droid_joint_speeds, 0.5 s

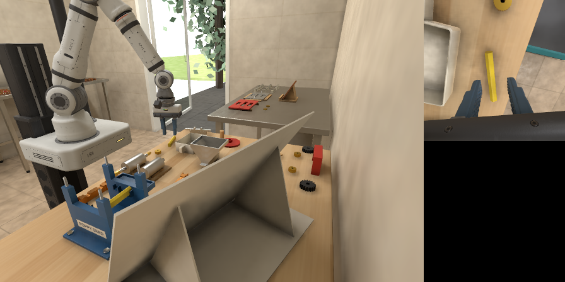R joints -30 20 132 0 29 102, 389 191 903, 0 0 -100, -95 -31 0, 36. Torso joints 498. Base. Camera 935 -554 1245, -39 83 -39, 91 41 -2

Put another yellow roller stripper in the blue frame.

[-0.01, 0.15, -0.01, 0.00, -0.14, 0.01, 0.67, 0.000, 0.000, 0.000, 0.000]
